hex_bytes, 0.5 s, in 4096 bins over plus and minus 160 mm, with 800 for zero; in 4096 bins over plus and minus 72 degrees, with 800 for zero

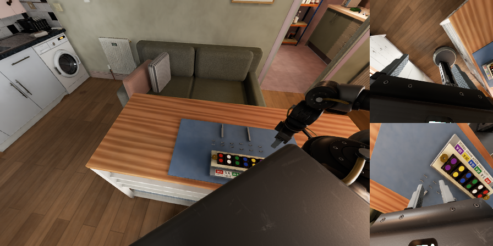R 444 564 351, 0 100 0, -74 0 -67, 39. L -577 174 79, 0 100 0, 88 0 48, 110. Base. Head -29 50. Camera 742, 0 76 65, 100 0 0

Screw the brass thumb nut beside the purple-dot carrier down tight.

done
